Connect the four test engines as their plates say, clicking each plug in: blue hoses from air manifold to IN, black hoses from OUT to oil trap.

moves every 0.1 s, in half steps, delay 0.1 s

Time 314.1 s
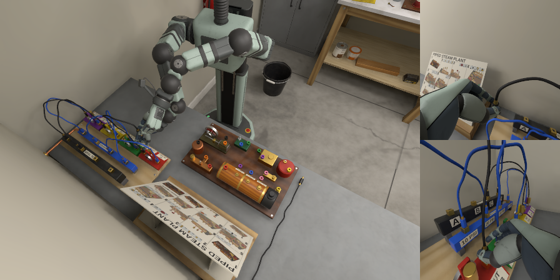C559 R409727377475562426405500532010t513524604i513556605m505536559r492534554e444654449 L429666361423562484480500598002t512470604i513449606m506462553r492463546e521625424

Rm500500502
hold
Rm500501501
Rm500501501
Rt499502500i500496500
R498500504t499504500i500495500
Rt500504500i501495500
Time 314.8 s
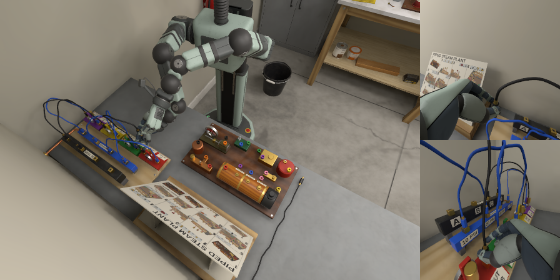C559 R410727377475562426405500532008t513524604i513554605m506537562r492534555e444654449 L429666361423562484480500598002t512470604i513449606m506462553r492463546e521625425

Rt500503500i500495500
Rt500503500i500495500
R500500503t500503500i500495500
Rt500503501i500499500
R503502503t500504500
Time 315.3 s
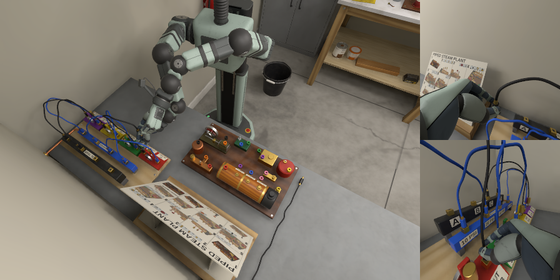C559 R409727377475562426405500532000t513529604i513547606m506537562r492534555e444654449 L429666361423562484480500598002t512470604i513449606m506462553r492463546e521625425

R503506503t500500499i500498499
R504510505t501506498i502490497m500500499r500500499
R504512505t501513495i503483494m500500497r500500497
R504514505t501518493i504480491
R503516503m500500497
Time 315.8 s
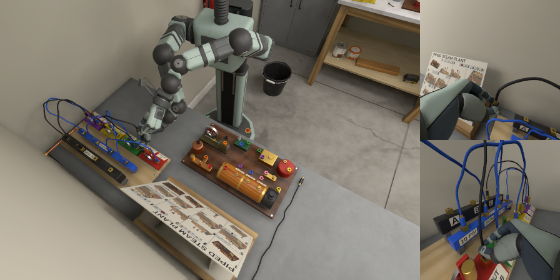C559 R410729378474561425405500532000t514530604i514545605m506537560r492534553e444655449 L429666361423562484480500598002t512470604i513449606m506462553r492463546e521625424

Rm500500497r500500498
Rr500500498
Rm500500497r500500498
hold
R505518503m500500498r500500498
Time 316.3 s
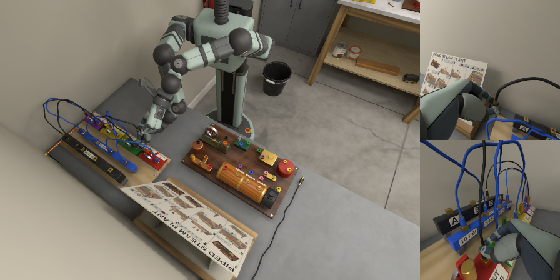C559 R409729378474561425405499532000t514531604i514545605m506537556r492534550e444656449 L429666361423562484480500598002t512470604i513449606m506462553r492463546e521626424

R507526505m500500498
R510532505
R508534503m500501498r500501498
hold
R508532501
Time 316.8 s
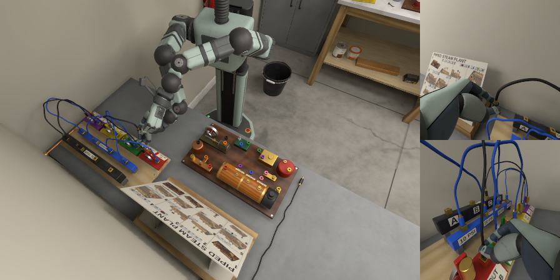C559 R410729379473560425405499533000t514531604i514545605m506538553r492535548e445657449 L429666362423562484480500598002t512470604i513449606m506462553r492463546e521626424

R507528499
R506522500r500501499
R504514499
R503502500
R503498503
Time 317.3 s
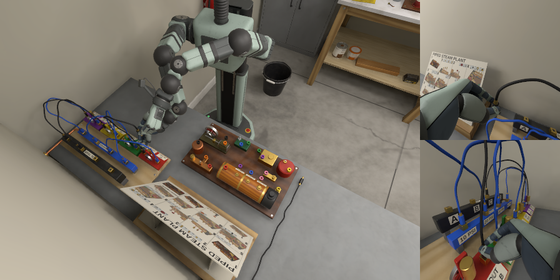C559 R410730378474561425405499532000t514531604i514545605m506538553r491536547e445656449 L428667361423562484480500598002t512470604i513449606m506462553r492463546e520626424

hold
hold
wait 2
Rt501515494i503484493r500500501
Rt500505498i501495498m500500503r500499504
Rt499494500i499508500m500497506r500498507
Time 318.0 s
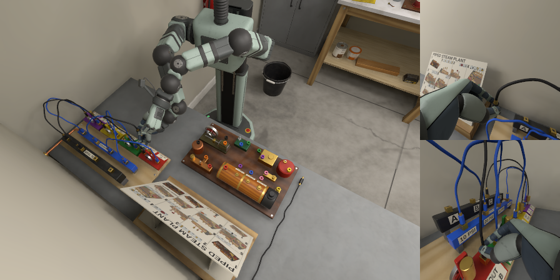C559 R410730378475562426405500532000t514531604i514545605m506538553r492536547e444655449 L428666361423562484480500598002t512470604i513449606m506462553r492463546e521625425

Rt499490500i499512500m500497507r500500506
Rt499489501i499513500m500500506r500500505
Rt499494501i499510500r500499503
Ri500503500m500500502r500499502
Rm500500501
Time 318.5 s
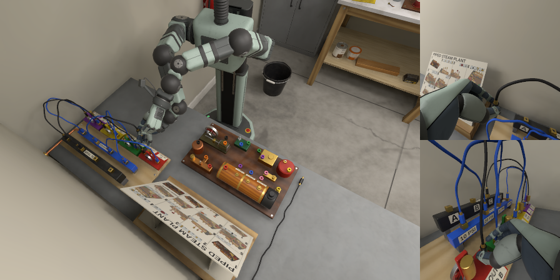C559 R410730378475562426405500532015t512520605i513559605m506537561r492534555e444655449 L429666361423562484480500598002t512470604i513449606m506462553r492463546e521625425

hold
R501496504i500499500
R504492507
R509484513
R514476522 Lt503482493i503517494
R519466528
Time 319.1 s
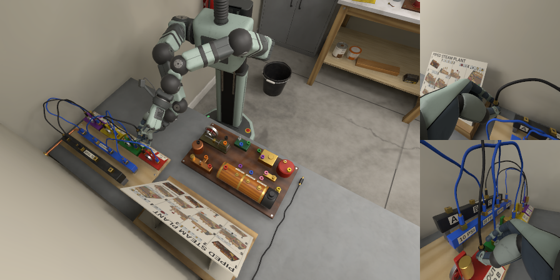C559 R411728380475562426405500532014t512521605i513558605m506536562r492534556e444654449 L429666361423562484480500598002t512470604i513449606m506462553r492463546e521625425

R522456531
R523446536
R525436539
R527426540e522430529
R525426539e526430533
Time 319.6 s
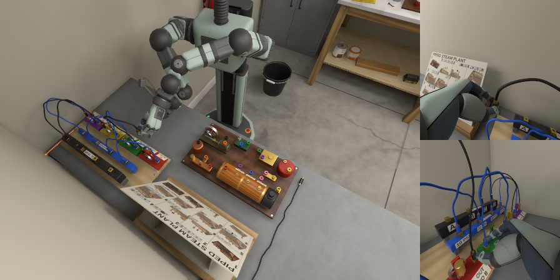C559 R418714389475562426405500532014t512521605i513558605m506536562r492534556e444640454 L429666361423562484480500598002t513469604i513448606m506462553r492463546e521625424

R524430537e520440533
R519446528e518454530
R511462519e518468521
R506480510e513482512
R504492505
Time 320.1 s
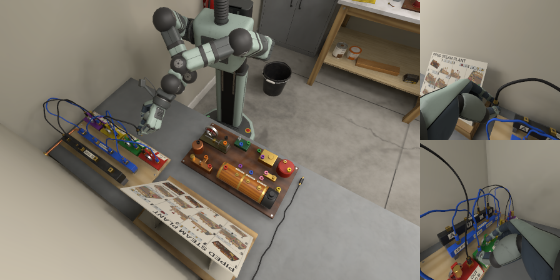C559 R422699396475562426405500532014t512521605i513558605m506536562r492534556e451625462 L429666361423562484480500598002t513469604i513448606m506462553r492463546e521626424

hold
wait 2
L503498503
L508498501500498500500 B501500499
L514498498 B501499496
L519498497500498500500 B501498494
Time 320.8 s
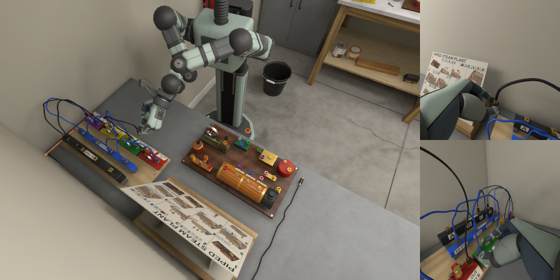C559 R422699396475562426405500532014t512521605i513558605m506536562r492534556e452624463 L429666361423562484480500598002t513469604i513448606m506462553r492463546e521625424

L523498496500496500500 B502498492
R498498504 L529498497500496500500 B503497490
L533498493500496500500 B503496488
L539500490500494500500 B503496487
L545498491500494500500 B504496486
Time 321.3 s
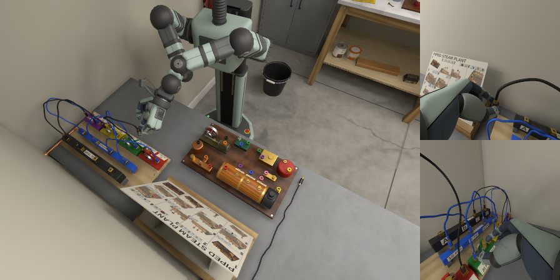C559 R416699399472562427406500535014t512521605i513558605m506536562r492534556e448624464 L429666361423562484480500598002t513469604i513448606m506462553r492463546e521623422

L549498490500494500500 B504496484
L552500487500492500500 B504495482
L555498487499492498500 B505494481
L558496487499492498500 B505494480
L562498486500492500500 B505494479
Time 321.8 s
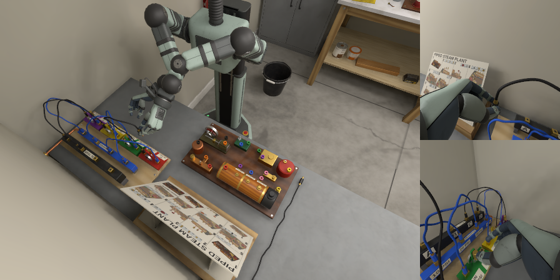C559 R406699404467562429409500541014t512521605i513558605m506536562r492534556e442624468 L430666361423562484480500598002t513469604i513448606m506462553r492463546e522621419

L564500485500492500500 B506494478
R503498503 L568498484500490500500e548500488 B506493477
L569498483500490500500 B506493476
L569498485500490500500 B506493476
L568496487500490500500 B506493476
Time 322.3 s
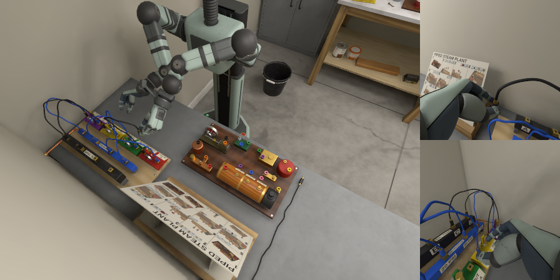C559 R392699413461562432413500549014t512521605i513558605m506536562r492534556e434624473 L430666361423562484479500598002t513469604i513448606m506462553r492463546e523619414

L571498484500490500500 B506493476
L572498483499490498500 B506493476
L569498483499490498500t504484493i503518493 B506493476
L568500484500490500500 B506493476
L566498485500492500500 B506494477
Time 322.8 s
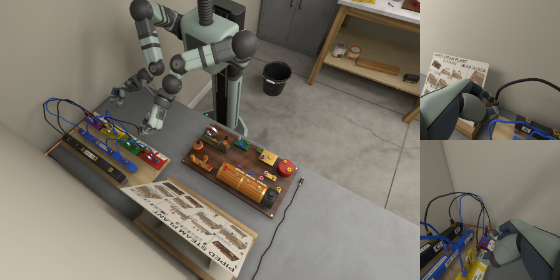C559 R379699423455562436418500557014t512521605i513558605m506536562r492534556e425624479 L430666361423562484479500598001t513469604i515448606m506462553r492463546e523618410

L564496485500492500500 B506494478
L564498485500490500500 B505494478
L558498487500490500500 B505494480
L555496490500492500500 B505494481
L552496490500494500500 B505494482
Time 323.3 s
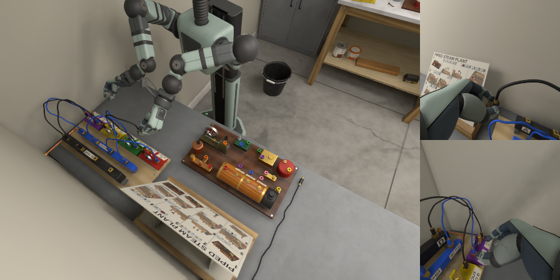C559 R367699433450562440423500563014t512521605i513558605m506536562r492534556e419624485 L430666361423562484479500598001t514469604i516448606m506462553r492463546e524619407

L546500489499494498500 B504495483
L543498489499494498500 B503496485
L540498492500494500500 B503496486
L537498494500494500500 B503497488
L527498498500496500500 B503497490
